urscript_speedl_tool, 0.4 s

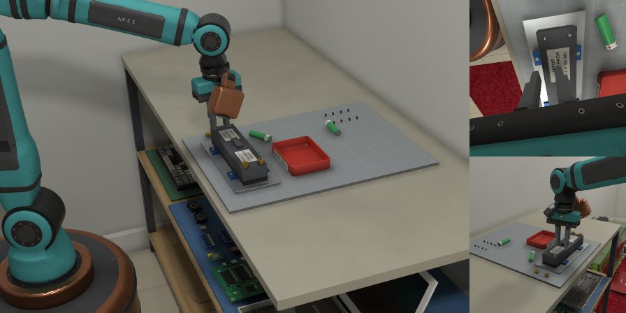R -92 803 1727, 0 100 1, 91 0 41, 23. Camera 898, -3 46 89, 100 7 0

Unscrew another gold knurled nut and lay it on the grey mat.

speedl(in_tool([-0.252, 0.040, 0.000, 0.00, 0.01, 1.98]), a=5)
rq_move(202)
